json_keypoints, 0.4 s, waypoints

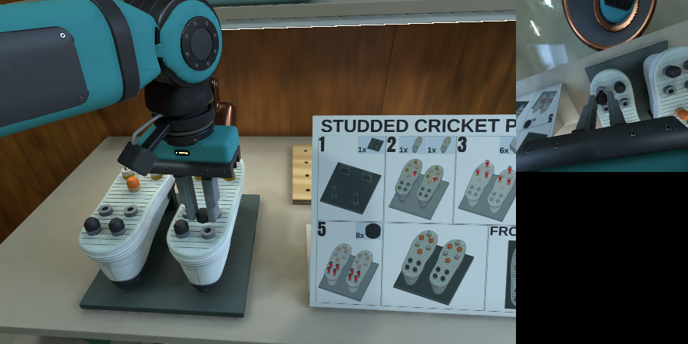R 279 -252 185, 0 -1 -100, 39 92 -1, 19. Base. Camera -83 -265 478, 82 -15 -55, -21 -98 -5
{"arm": {"points": [278.6, -251.3, 305.1, 271.1, -270.6, 185.2, 286.4, -234.3, 184.9]}, "base": [0.0, 0.0, 0.000]}

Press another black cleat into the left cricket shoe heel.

{"arm": {"points": [278.3, -253.0, 303.6, 272.7, -267.2, 183.7, 283.8, -240.7, 183.5]}, "base": [0.1, 0.1, 0.000]}
